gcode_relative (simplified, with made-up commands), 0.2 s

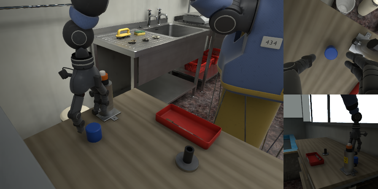R 643 -575 98, -1 0 -100, -100 -7 1, 91, tips 0 -57 177, 15 56 178, -15 56 178. Base. Camera 1025 -231 474, -79 -34 -51, -41 91 2

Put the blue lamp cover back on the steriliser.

G91 G1 X-0.8 Y0.0 Z-6.7 A0.0 B0.1 C1.6 S91.4
